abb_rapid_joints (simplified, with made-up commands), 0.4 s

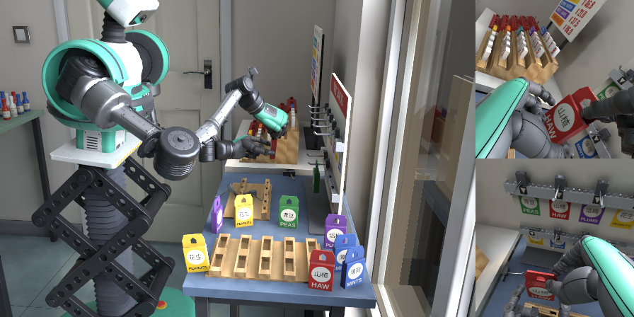R joints 63 21 -64 108 -144 75 -89, 495 103 200, -3 55 -83, 99 -8 -9, 0, tips 15 41 124, 16 54 125, 6 44 65, -10 42 57, -22 42 52. L joints 7 7 -44 109 105 90 -24, 482 122 146, 97 8 -22, 7 -100 -2, 43, tips 15 -7 124, 15 -86 126, 7 -44 75, -10 -40 66, -22 -39 59. Torso joints 255. Base. Camera 528 -1213 583, -11 94 -33, 99 11 0
T_ROB_R: MoveAbsJ [63.5,21.4,-63.8,107.8,-144.5,75.3,-89.3], v10, fine, tool0;
T_ROB_R: g_MoveTo 0.0;
T_ROB_R: Set_thumb [14.6,41.4,123.9];
T_ROB_R: Set_index [16.3,54.5,125.2];
T_ROB_R: Set_middle [6.3,44.4,64.7];
T_ROB_R: Set_ring [-9.8,41.7,57.1];
T_ROB_R: Set_little [-22.0,41.6,51.9];
T_ROB_L: MoveAbsJ [7.5,6.7,-44.3,109.1,105.3,90.5,-24.1], v10, fine, tool0;
T_ROB_L: g_MoveTo 42.6;
T_ROB_L: Set_thumb [15.0,-7.5,124.4];
T_ROB_L: Set_index [15.2,-86.4,125.8];
T_ROB_L: Set_middle [6.7,-43.6,74.6];
T_ROB_L: Set_ring [-9.9,-40.3,65.7];
T_ROB_L: Set_little [-21.6,-39.0,59.1];
Set_torso [255.0];
Set_base [0.0,0.0,0.0];

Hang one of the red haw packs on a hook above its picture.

T_ROB_R: MoveAbsJ [63.4,21.3,-63.8,107.7,-144.4,75.2,-89.3], v10, fine, tool0;
T_ROB_R: Set_thumb [15.7,47.8,121.9];
T_ROB_R: Set_index [17.6,47.6,122.9];
T_ROB_R: Set_middle [6.3,44.3,64.5];
T_ROB_R: Set_ring [-9.9,41.9,57.0];
T_ROB_R: Set_little [-21.5,41.2,52.6];
T_ROB_L: MoveAbsJ [8.0,7.0,-44.3,108.8,106.0,90.5,-24.1], v10, fine, tool0;
T_ROB_L: g_MoveTo 42.3;
T_ROB_L: Set_thumb [15.1,-8.3,124.4];
T_ROB_L: Set_index [15.2,-86.6,125.8];
T_ROB_L: Set_middle [6.6,-43.7,74.7];
T_ROB_L: Set_ring [-9.9,-40.3,65.8];
T_ROB_L: Set_little [-21.2,-39.0,58.6];
Set_base [0.0,0.1,0.0];
